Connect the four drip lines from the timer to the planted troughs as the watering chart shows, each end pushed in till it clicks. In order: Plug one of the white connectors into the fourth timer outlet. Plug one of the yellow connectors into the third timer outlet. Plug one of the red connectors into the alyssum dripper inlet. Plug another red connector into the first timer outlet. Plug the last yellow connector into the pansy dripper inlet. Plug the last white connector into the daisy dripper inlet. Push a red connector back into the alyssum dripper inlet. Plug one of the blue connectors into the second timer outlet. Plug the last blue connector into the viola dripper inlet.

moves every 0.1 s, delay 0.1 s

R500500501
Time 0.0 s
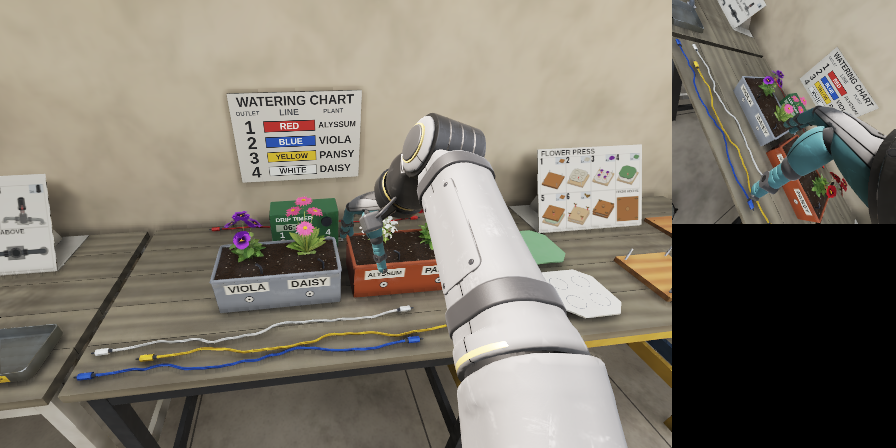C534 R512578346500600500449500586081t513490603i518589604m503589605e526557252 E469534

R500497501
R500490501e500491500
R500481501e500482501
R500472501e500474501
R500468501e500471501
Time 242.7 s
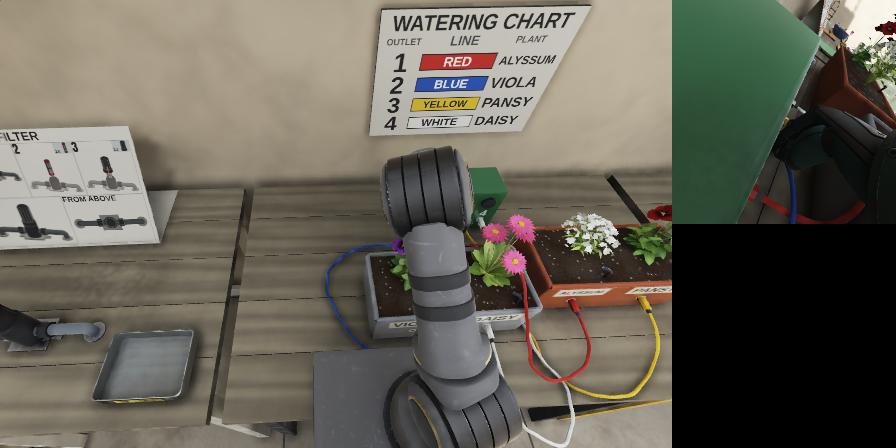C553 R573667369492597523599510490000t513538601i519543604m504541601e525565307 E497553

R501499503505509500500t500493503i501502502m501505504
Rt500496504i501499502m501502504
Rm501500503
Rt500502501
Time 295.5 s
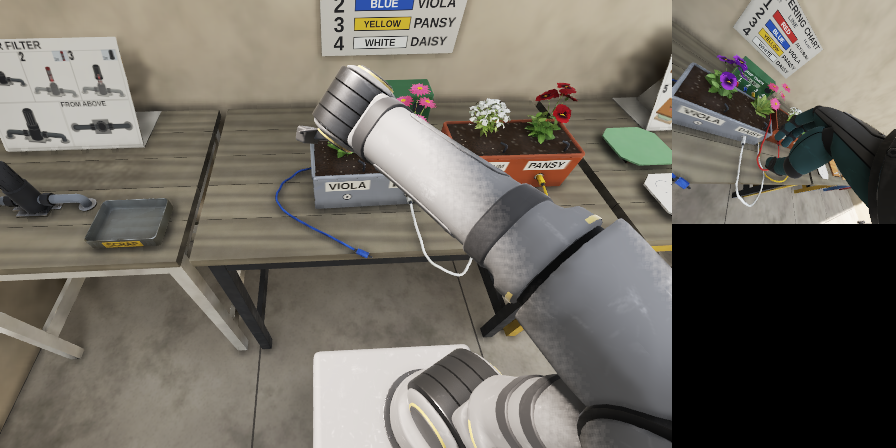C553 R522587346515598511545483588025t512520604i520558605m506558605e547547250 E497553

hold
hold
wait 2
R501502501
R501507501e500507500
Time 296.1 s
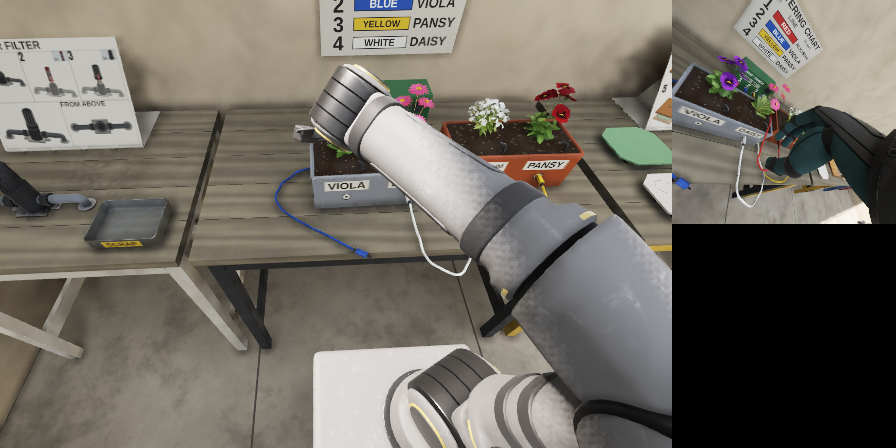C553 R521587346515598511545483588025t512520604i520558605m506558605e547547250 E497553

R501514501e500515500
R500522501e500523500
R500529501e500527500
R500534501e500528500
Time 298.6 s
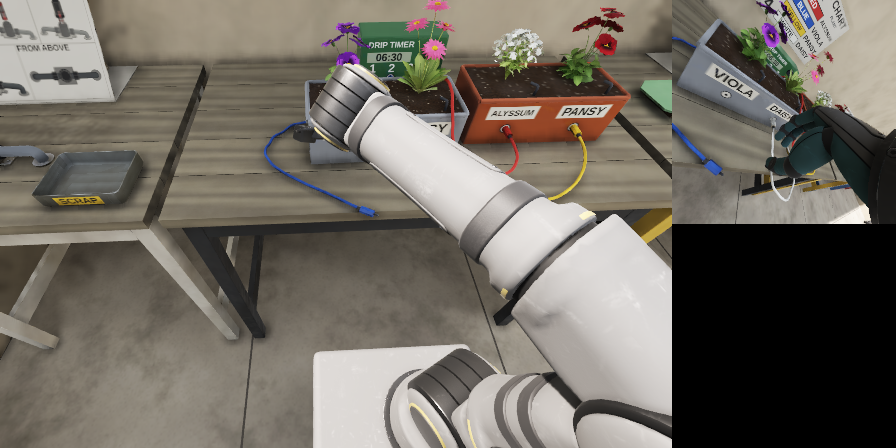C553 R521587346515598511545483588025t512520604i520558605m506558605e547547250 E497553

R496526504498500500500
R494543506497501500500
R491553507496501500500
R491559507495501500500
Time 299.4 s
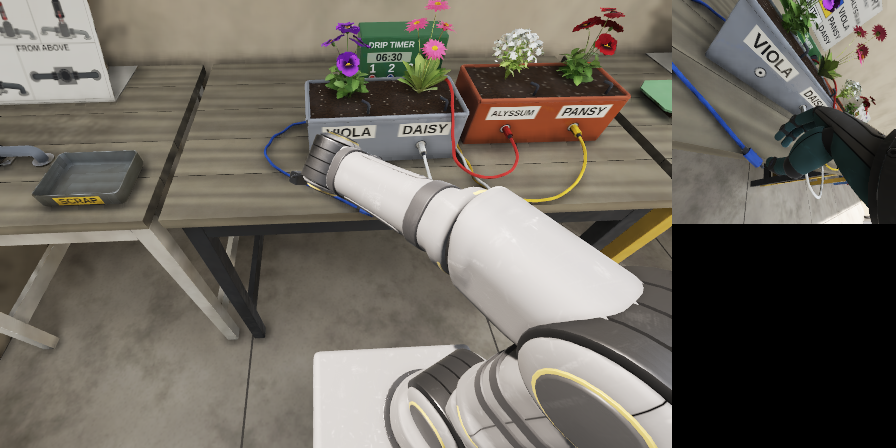C553 R517615349516599504546489588025t512520604i520558605m506558605e540546260 E497553

R499531501
R500520500500500500500
hold
hold
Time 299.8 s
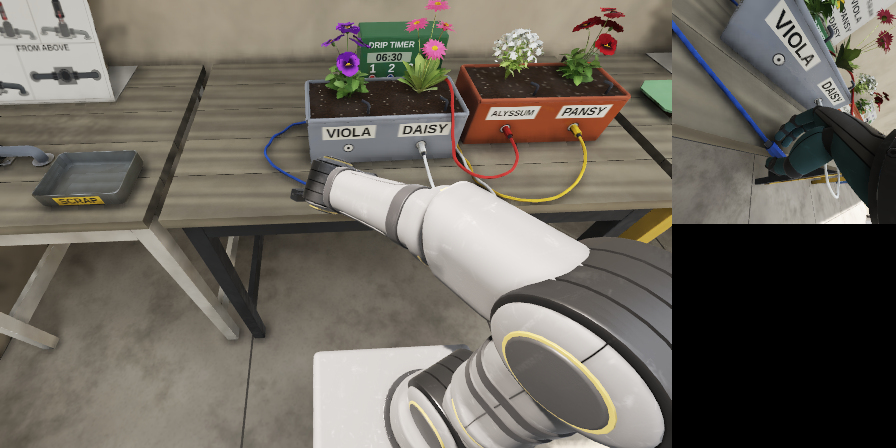C553 R516623349516599504546489588025t512520604i520558605m506558605e538546264 E497553

hold
hold
R501501500t500502500i500498500m500498500
R500502500t500505500i500496500m500496500
Ri500496500
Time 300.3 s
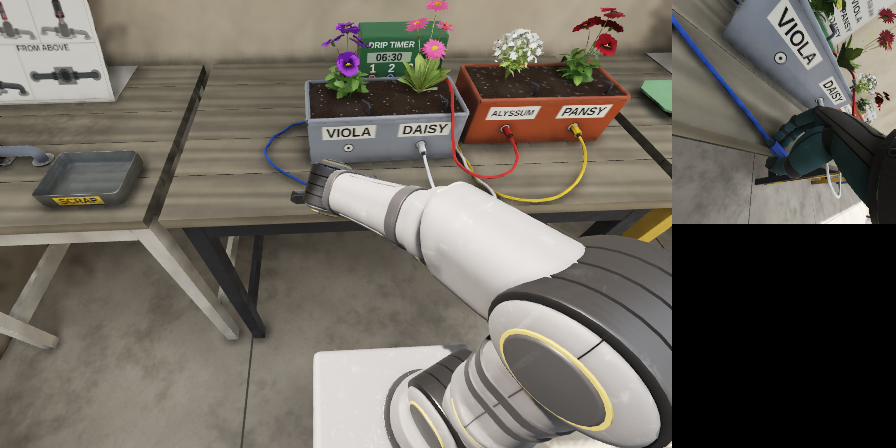C553 R516624349516599504546489588021t513522604i520556605m506556605e538546264 E497553

Rt500504500i500496500m500496500
Rt500504500i500495500m500496500
Rt500504500i500495500m500496500
Rt500504500i500494499m500496500
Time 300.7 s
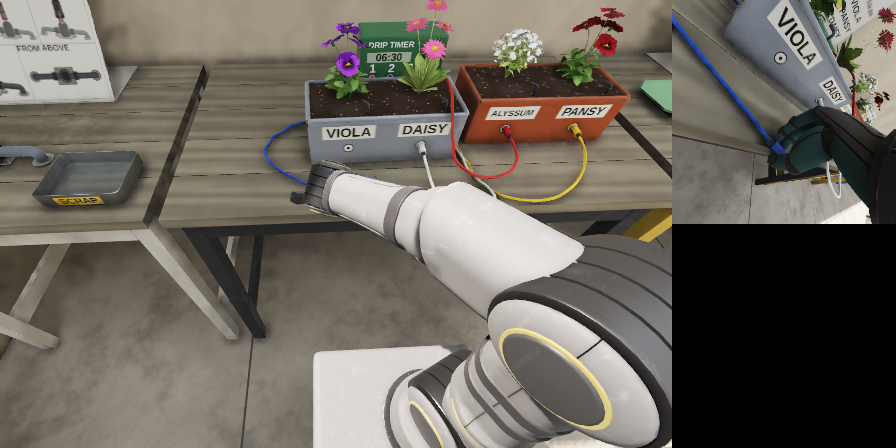C553 R516624349516599504546489588014t513527605i520554606m506552605e538546264 E497553

Rt500499500i500493499m500501500
Ri499493500
Rt500506498i499497499m499497499
Rt501515496i498495498m499493498
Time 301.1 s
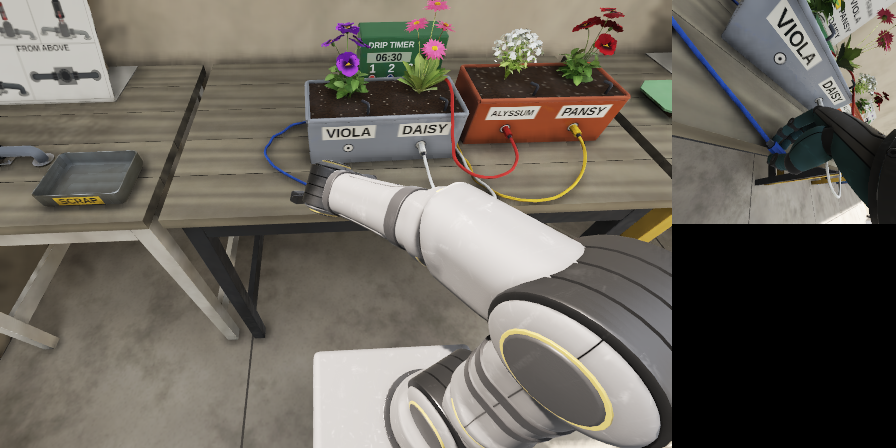C553 R516623349516599504546489588012t512527604i520551606m505551605e538546264 E497553

Rt503522492i498491495m499490496
Ri498489496m500490496
hold
Rt502518493i498489496
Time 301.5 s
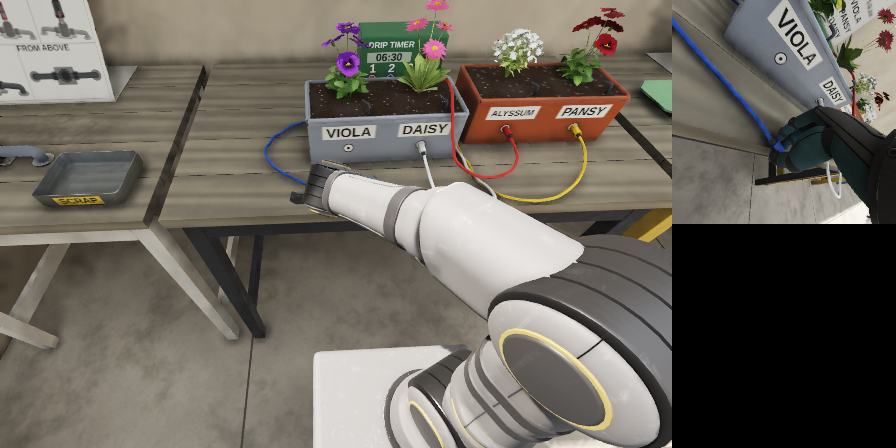C553 R516624349516599504546489588009t513529604i520551606m506551605e538546264 E497553

hold
hold
R501486501499498500500
R500471503499495500500
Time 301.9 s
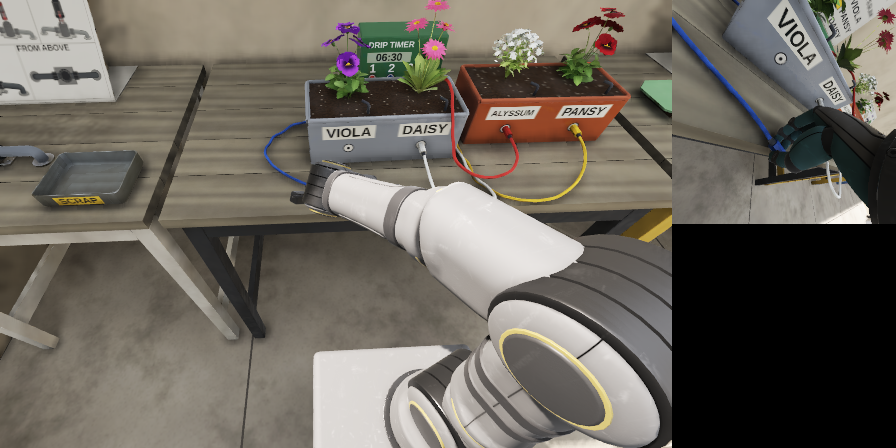C553 R516623349516599504546489588009t513529604i520551605m506551605e538546263 E497553

R499464507499489500500
R497468511499482500500
R496479513499477500500
R496488513499475500500
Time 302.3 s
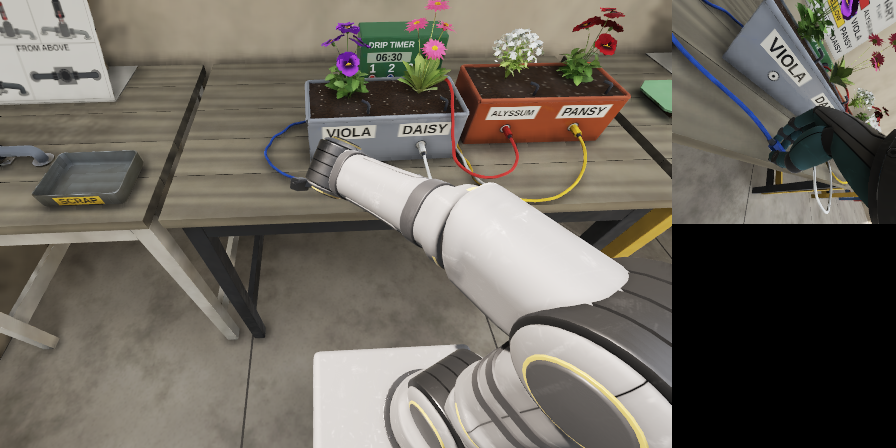C553 R515613352515599505528491596009t513529604i520551605m506551605e541546259 E497553

R497494512499474500500
R497496511499474500500
R497497510499473500500m499489495
R497497509499473500500
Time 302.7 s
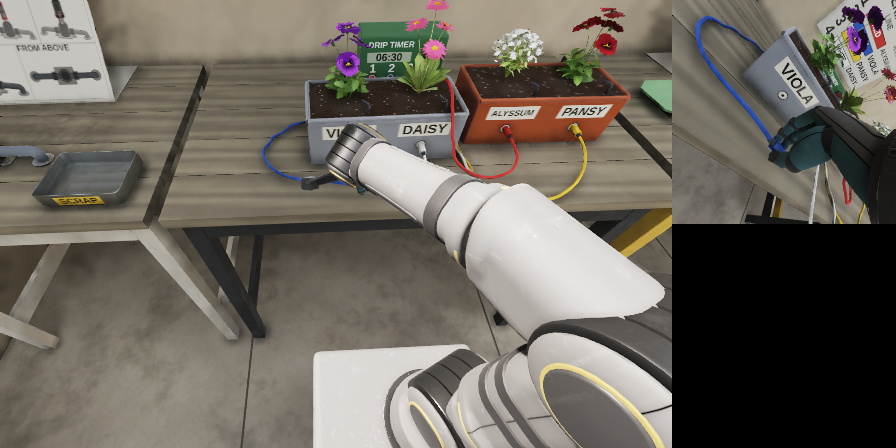C553 R514612355513599507504492600009t513529604i520551605m506551605e543546258 E497553

R497497509499473500500
R498497508499474499500
R498497508499474499500
R498497508500473499500
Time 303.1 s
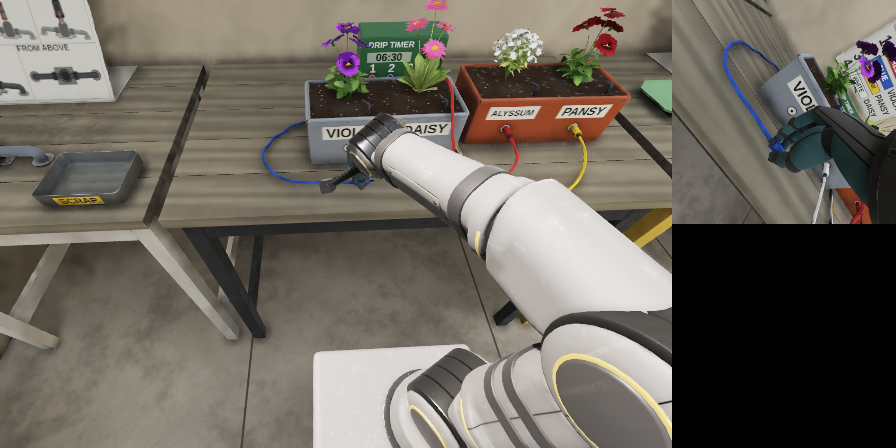C553 R513611357512599509475494597009t513529604i520551605m506551605e545546258 E497553

R498497508500473499500
R498498508500473499500
R498498507499473499500e509501513
R498498507499473499500
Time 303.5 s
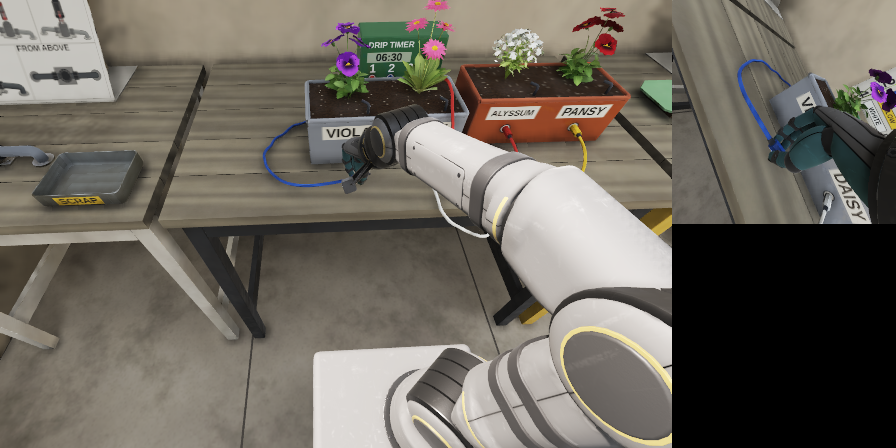C553 R512610360510599512448495585009t513529604i520551605m506550605e547546261 E497553

R498499507499473499500
R498500507499473499500
R498501507500473499500t500519493i499490497
R498501507500473499500
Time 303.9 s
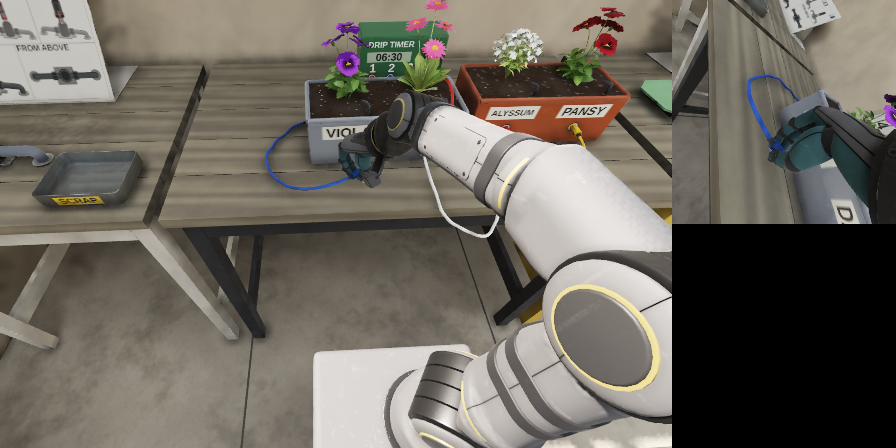C553 R511610362507599513426497567009t513529604i520551605m506550605e546546266 E497553

R498501508500473499500
R498500508501473499500
R497501509501473499500
R497502509501473499500
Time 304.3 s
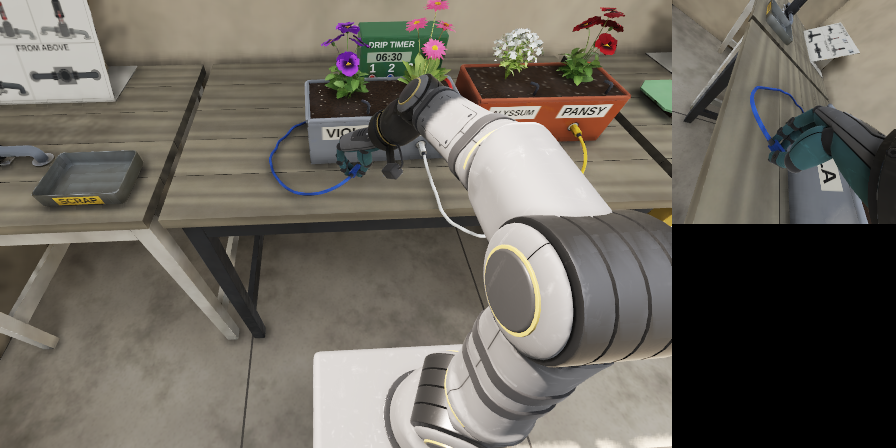C553 R510611364505599515408498540009t513529604i521551606m506550605e535547273 E497553

R497504509501473499500
R498505509500473499500
R498506508500475499500
R499507508500477500500
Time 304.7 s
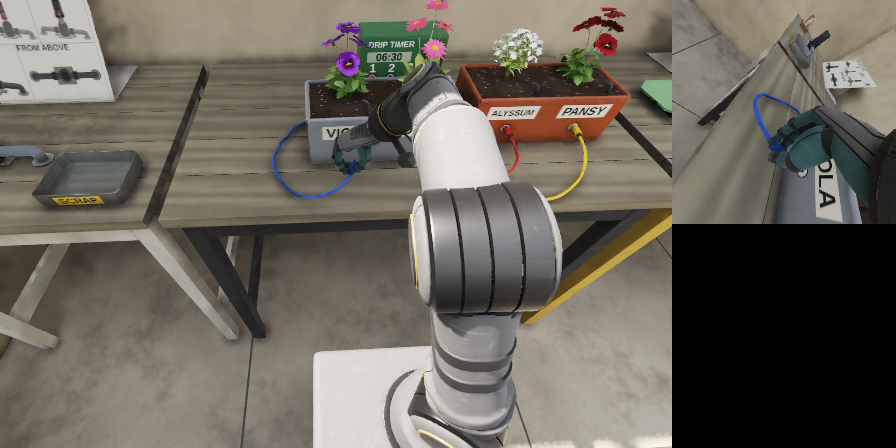C553 R509612367502599516401500515009t513529604i521551606m506550605e525550282 E497553

R499507507500481500500
R499506506500485500500
hold
R500502502500495500500
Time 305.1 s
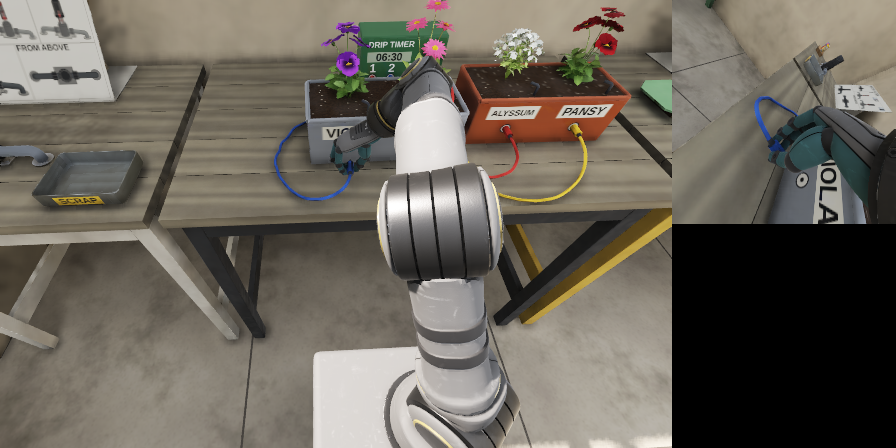C553 R509614369499599516400500497009t513529604i521551606m506550605e522554289 E497553

hold
hold
hold
R501499500
hold
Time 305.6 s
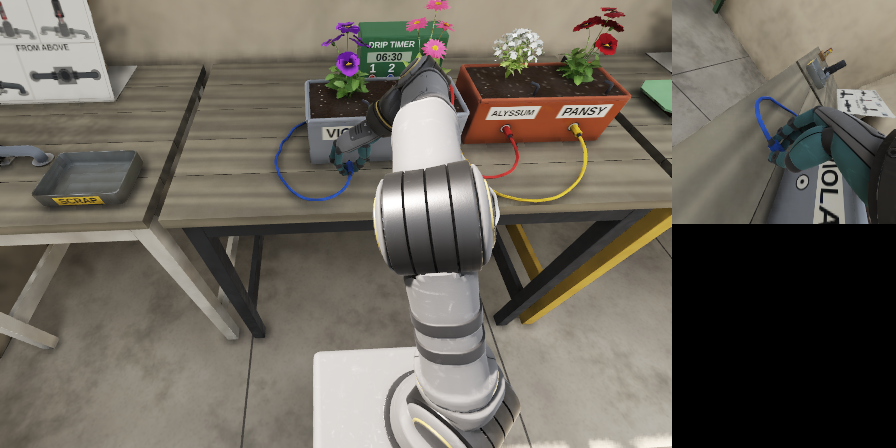C553 R509614369499599516400500496009t513529604i521550606m506550605e522554290 E497553

R501498500
R501498500
hold
hold
hold
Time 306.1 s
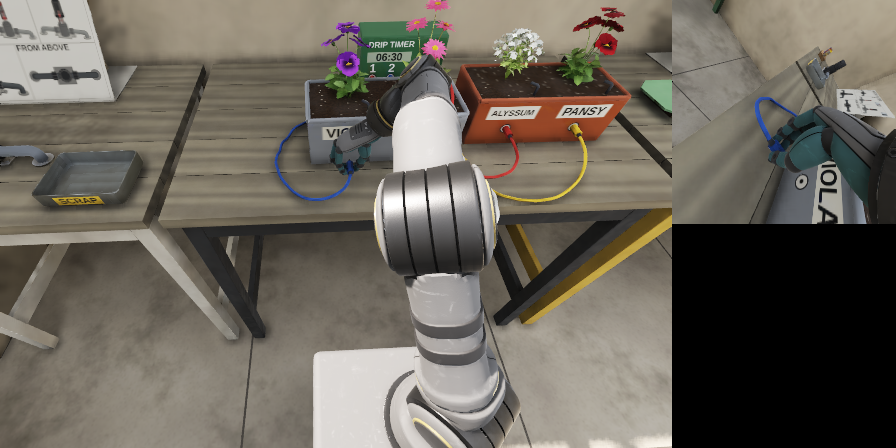C553 R509614369499599516400500496009t513529604i521550606m506550605e522554290 E497553

hold
hold
hold
hold
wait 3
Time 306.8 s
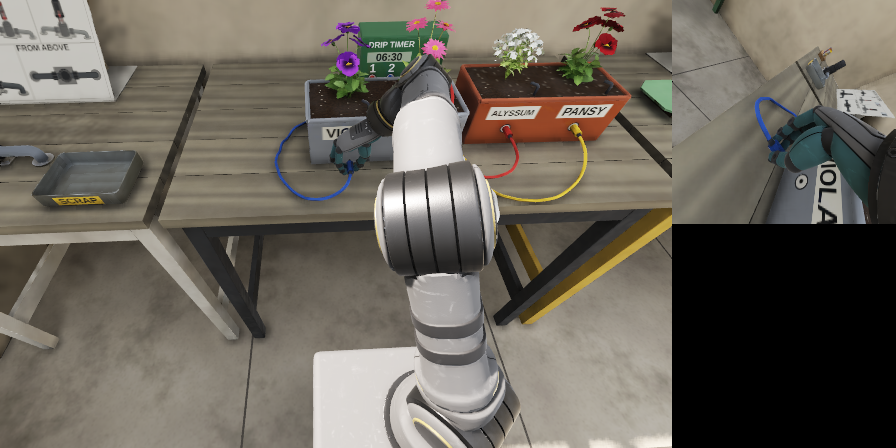C553 R509614369499599516400500496009t513529604i521550606m506550605e522554290 E497553

hold
hold
hold
Rt502519493i498491497m498489494
hold
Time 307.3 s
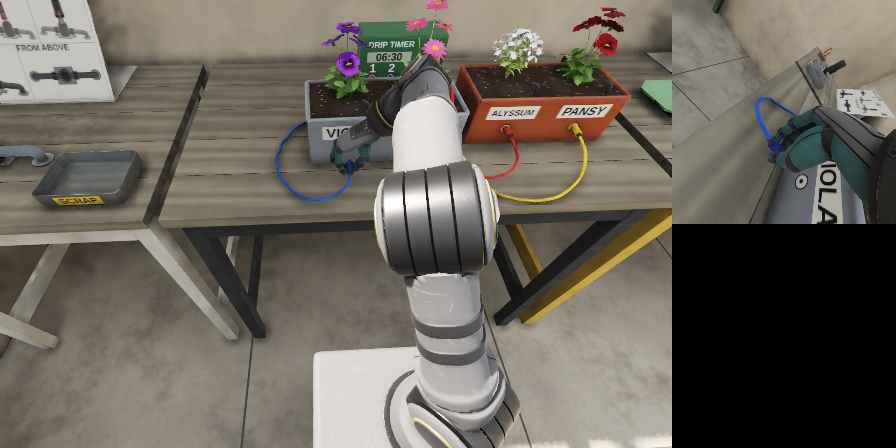C553 R509614369499599516400500496009t513529604i521550606m506550605e522554290 E497553

hold
R501501507500498500500t501520492i498490496
R502502514500495500500
R502503520500493500500
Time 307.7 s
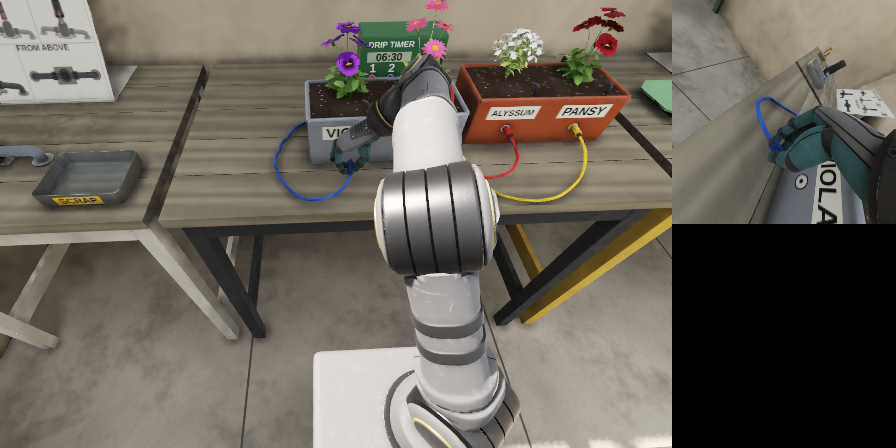C553 R509614370499599516400500495009t514528604i521551606m504550604e521555292 E497553

R502503522500493500500
R501502519501495500500
R501501515
R501500511
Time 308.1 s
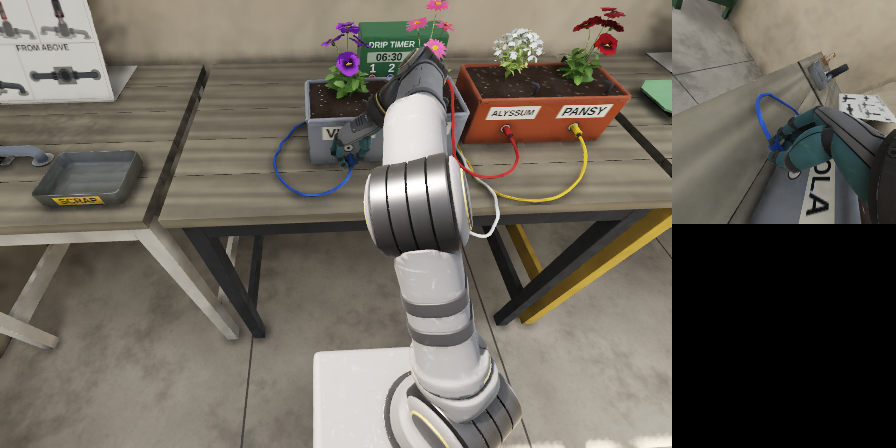C553 R509615376498599517401500488009t514528604i521551605m504550604e521560299 E497553

R500500508500499500500
R501500506
R500500504
R500500503
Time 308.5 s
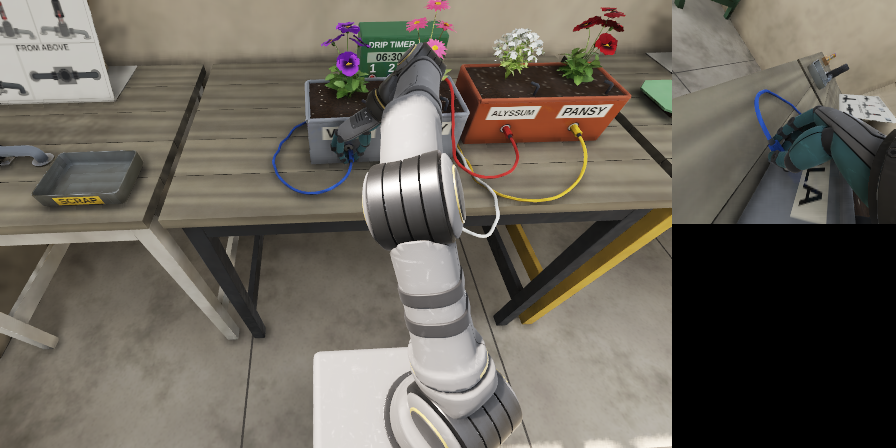C553 R509615378498599517401500487009t514528604i521551605m504549604e521562301 E497553

hold
hold
Rt499520492m500491496
hold
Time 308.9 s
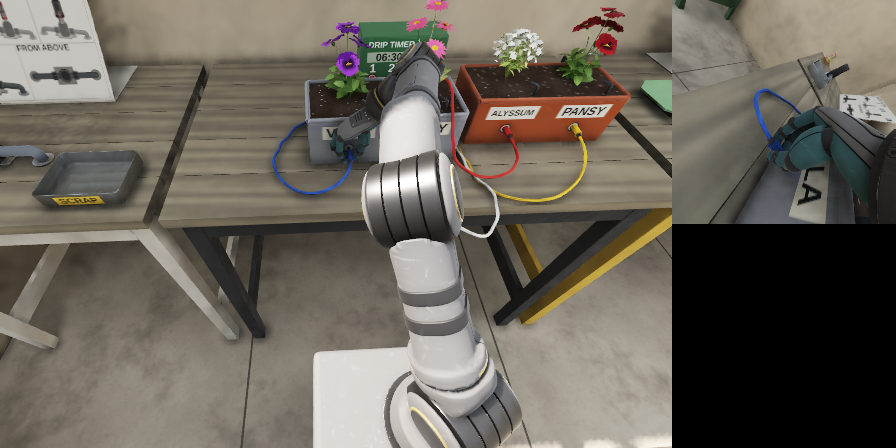C553 R509615379498599516401500487009t514528604i521551605m505549604e521562301 E497553

hold
R501499499
R502499496e497498496
hold
R502498497
